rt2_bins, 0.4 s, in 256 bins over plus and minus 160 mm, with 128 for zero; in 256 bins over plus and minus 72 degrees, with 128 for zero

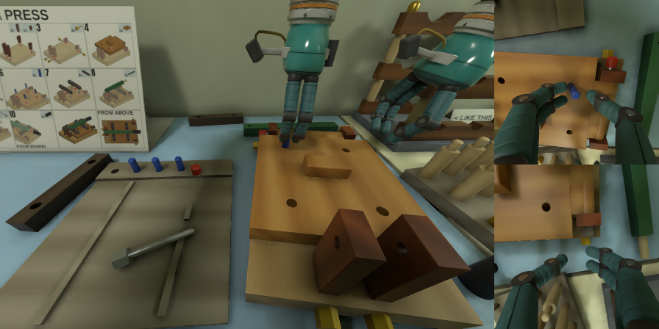R 479 -272 88, 3 26 -97, 99 -11 0, 27, tips 0 -22 146, 12 22 147, -12 22 146. L 468 -77 97, -8 4 -100, 99 -11 -8, 27, tips 0 23 146, 12 -21 147, -12 -21 147. Base. Head 0 40. Camera 193 0 242, 77 0 -64, 0 -100 0

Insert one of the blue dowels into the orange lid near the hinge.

0 128 128 128 128 128 128 199 128 128 128 128 128 128 128 128 128 127 126 128 128 128 128 226 128 122 128 128 133 128 128 133 128 128 128 128 128 128
